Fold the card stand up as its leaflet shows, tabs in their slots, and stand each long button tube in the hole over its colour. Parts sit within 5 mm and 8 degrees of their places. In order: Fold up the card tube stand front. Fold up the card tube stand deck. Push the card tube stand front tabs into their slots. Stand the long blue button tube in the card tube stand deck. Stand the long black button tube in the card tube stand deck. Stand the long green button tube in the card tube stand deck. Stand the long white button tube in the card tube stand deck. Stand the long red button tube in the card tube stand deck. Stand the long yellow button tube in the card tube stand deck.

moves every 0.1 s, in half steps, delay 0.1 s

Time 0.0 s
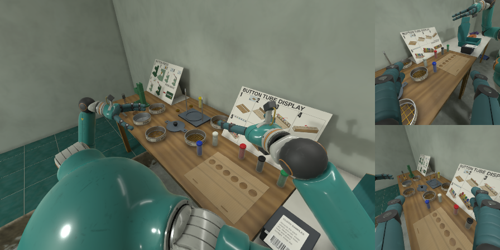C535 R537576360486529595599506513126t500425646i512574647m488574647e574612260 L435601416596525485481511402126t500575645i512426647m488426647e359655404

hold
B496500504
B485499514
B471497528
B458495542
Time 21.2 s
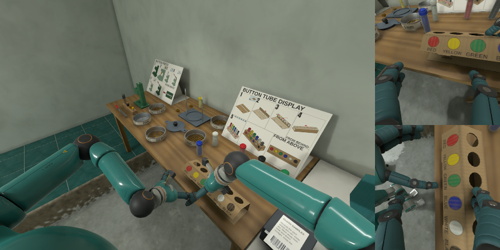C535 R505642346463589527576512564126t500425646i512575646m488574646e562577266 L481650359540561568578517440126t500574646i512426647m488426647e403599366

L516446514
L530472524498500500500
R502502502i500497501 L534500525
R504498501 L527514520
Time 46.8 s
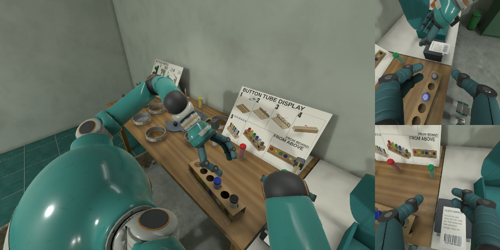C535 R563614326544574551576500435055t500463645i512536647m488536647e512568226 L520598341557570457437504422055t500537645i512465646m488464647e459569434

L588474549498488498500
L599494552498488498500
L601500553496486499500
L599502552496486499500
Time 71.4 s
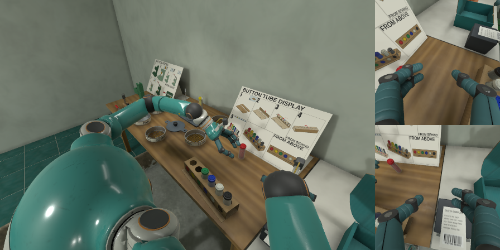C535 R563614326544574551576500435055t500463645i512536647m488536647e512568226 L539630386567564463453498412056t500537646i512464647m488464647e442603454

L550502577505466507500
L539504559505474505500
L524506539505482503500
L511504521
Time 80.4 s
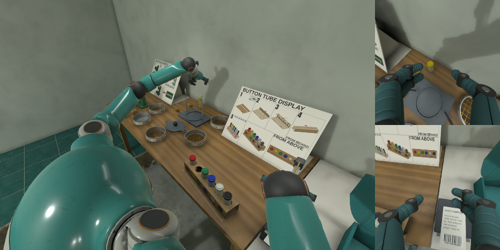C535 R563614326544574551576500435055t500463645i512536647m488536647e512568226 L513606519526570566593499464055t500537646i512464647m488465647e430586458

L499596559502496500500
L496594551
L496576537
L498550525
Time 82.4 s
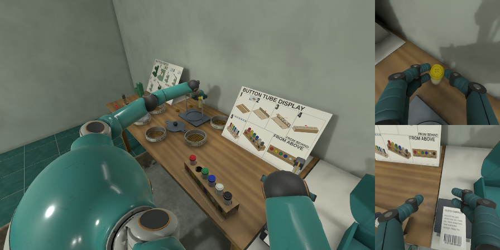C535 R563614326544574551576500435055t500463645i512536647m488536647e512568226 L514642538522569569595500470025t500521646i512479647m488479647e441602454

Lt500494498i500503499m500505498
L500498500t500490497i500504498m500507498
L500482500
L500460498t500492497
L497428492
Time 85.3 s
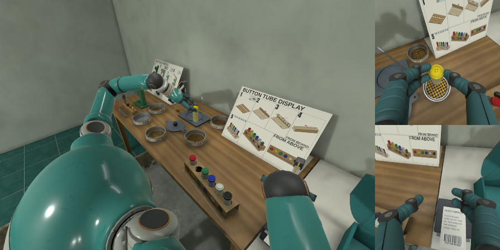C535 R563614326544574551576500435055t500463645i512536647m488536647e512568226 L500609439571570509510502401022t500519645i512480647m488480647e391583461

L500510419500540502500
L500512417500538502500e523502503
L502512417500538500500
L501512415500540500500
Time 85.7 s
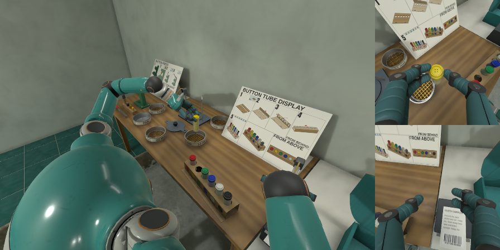C535 R563614326544574551576500435055t500463645i512536647m488536647e512568226 L500611421570571488481503402022t500519645i512480647m488480647e394584462

L501512413500540502500
L500514407500538502500
L501518401500538502500
L501520399500538502500
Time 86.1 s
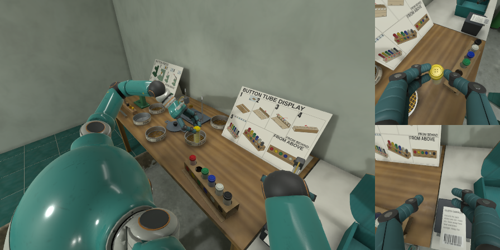C535 R563614326544574551576500435055t500463645i512536647m488536647e512568226 L500613404564571471457503410022t500519645i512480647m488480647e404587463

L501520401500536500500e577516490
L500516421500528500500e561512491
L500510447500518500500e543508491
L500506474e522506497
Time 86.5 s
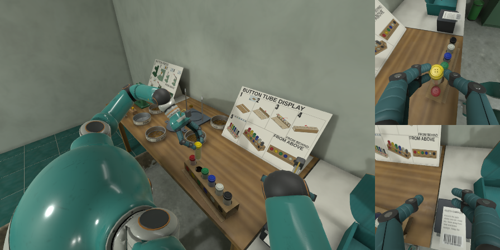C535 R563614326544574551576500435055t500463645i512536647m488536647e512568226 L499617383554572456434502424022t500519645i512480647m488480647e419591462

L501500492498504500500e504498499
Le498498500
L500498502500500500500
L500506500
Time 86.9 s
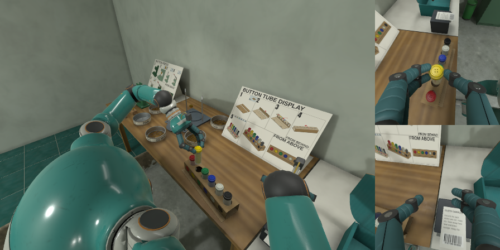C535 R563614326544574551576500435055t500463645i512536647m488536647e512568226 L499618378551571452430502429022t500519645i512480647m488480647e422591461

L500530502
L501552506
L501552506
L501538504
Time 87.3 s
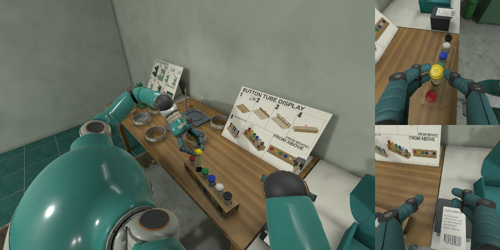C535 R563614326544574551576500435055t500463645i512536647m488536647e512568226 L499622378551572452430502429022t500519645i512480647m488480647e421594462

L500528500
L500524500
L500532500
L498542500
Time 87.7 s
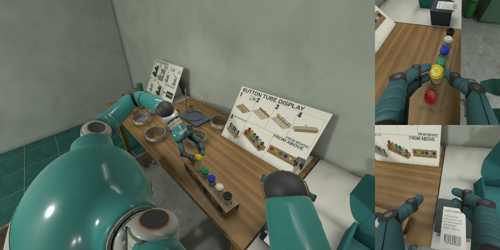C535 R563614326544574551576500435055t500463645i512536647m488536647e512568226 L499631379551571452430502429022t500519645i512480647m488480647e421598462

L498546500
L500542500
L500530500
L500516500
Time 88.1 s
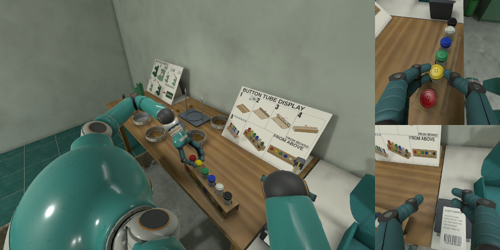C535 R563614326544574551576500435055t500463645i512536647m488536647e512568226 L499639378551571452430502429022t500519645i512480647m488480647e420604462

hold
L500506502502500500500
hold
hold
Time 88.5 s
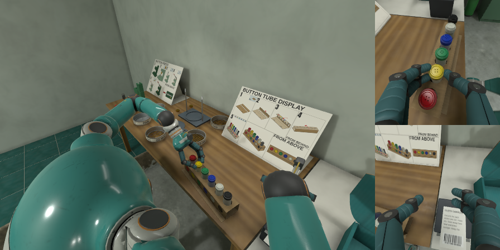C535 R563614326544574551576500435055t500463645i512536647m488536647e512568226 L499641378552571452430503429022t500519645i512480646m488480647e420605462

L500504500t500494498i500505498m500507498
Lt500498499i500502499m500502499
L500502500t500501500i500499500m500499500
L500498500t500502500i500498500m500498500
L500484500t500503500i500496500m500497500
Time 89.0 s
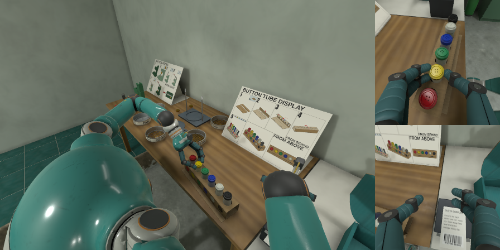C535 R563614326544574551576500435055t500463645i512536647m488536647e512568226 L499641379551571452430503429024t500520645i512480646m488479647e420605462

L501468504500498500500t500504500i500495500m500496500e500476500
L498444516500492500500t500512500i500488500m500488500e486458504
L495430533498486502500t500519500i500482500m500482500e472446504
L490438556498478502500e452456505
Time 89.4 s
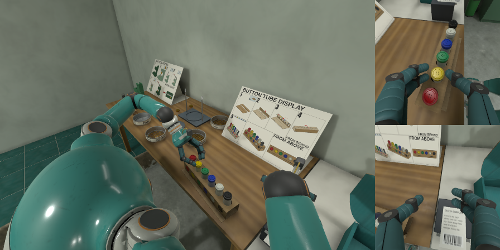C535 R563614326544574551576500435055t500463645i512536647m488536647e512568226 L499635380552571454432503427034t500526646i512474646m488474647e419600462

L489458573499472504500e440466505
L488476581501470504500i500496500e434472504
L490486580500468502500e437476499
L490496580500468502500e439480497
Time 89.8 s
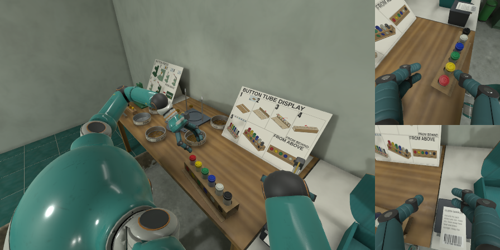C535 R563614326544574551576500435055t500463645i512536647m488536647e512568226 L497625395558573464447501415065t500541646i512459646m488459647e407592464

L492498578501470504500
L493498562500476502500
L494500539500484502500
L497500519
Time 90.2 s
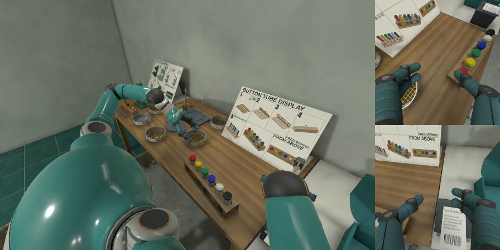C535 R563614326544574551576500435055t500463645i512536647m488536647e512568226 L495624411563574477466500406066t500542645i512459646m488459647e395588463

L501500506500498500500
hold
hold
L506500483500504500500t500496500i500504500m500504500
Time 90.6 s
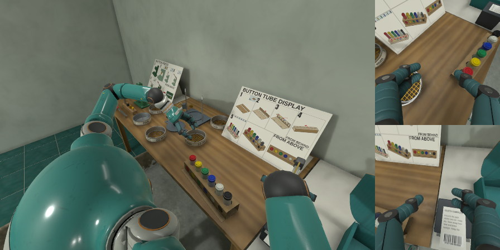C535 R563614326544574551576500435055t500463645i512536647m488536647e512568226 L495624413564574479469500405066t500542645i512459646m488459647e394588463

L512500462500508500500t500497500i500502500m500502500
L524500434500512500500t500493500i500505500m500505500
L533500412500516500500t500499500i500501500m500501500
L536500402500518498500t500496500i500504500m500504500e604516494
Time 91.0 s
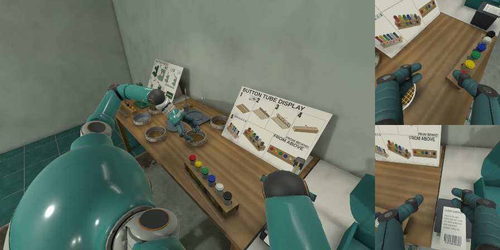C535 R563614326544574551576500435055t500463645i512536647m488536647e512568226 L497624408563574477466500406061t500539646i512461646m488461647e402590463

L535500400498518498500t500501500i500501500m500502500e603510486
L535500398498520498500e604506478
L537502397500520498500t500501500e607510470
L537502399500520498500e603512462
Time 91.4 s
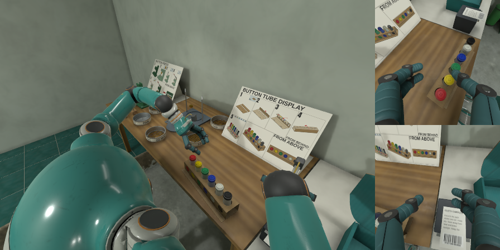C535 R563614326544574551576500435055t500463645i512536647m488536647e512568226 L505624384559573467451500413056t500537646i512464646m488464647e425592461

L535500400500520498500e598508455
L535502400498518500500e593508449
L535504400498518498500e586504442
L536518404500518498500
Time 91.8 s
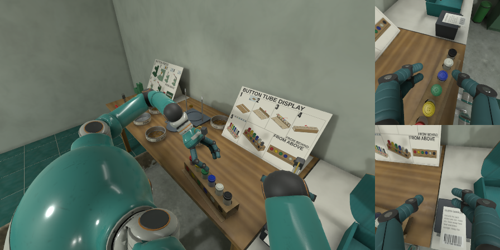C535 R563614326544574551576500435055t500463645i512536647m488536647e512568226 L513624362554573458439500420056t500537646i512464646m488464647e447594451

L533528412500518498500
L525532436500514500500
L514528459500508498500
L506516483
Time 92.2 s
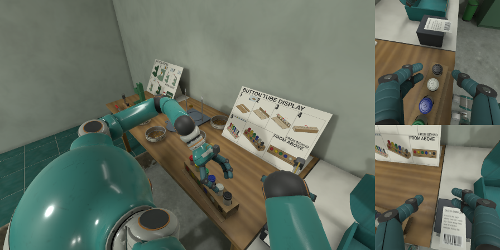C535 R563614326544574551576500435055t500463645i512536647m488536647e512568226 L520629344549573452430500429056t500537646i512464646m488464647e461597439

hold
L500500500
L500500500
L500502500t500496500i500504500m500504500
L504508499t500495500i500505500m500505500
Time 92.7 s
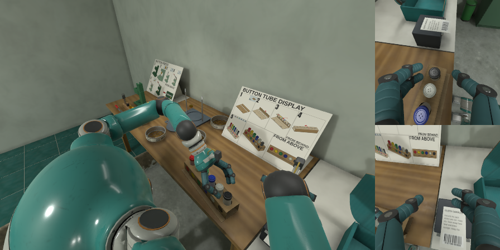C535 R563614326544574551576500435055t500463645i512536647m488536647e512568226 L520631341549572451429500430056t500537646i512464646m488464647e463599438

L508516497t500495500m500505500
L512526496t500495500i500505500m500505500
L510532497t500495500i500505500m500505500
L506532499t500495500i500505500m500505500
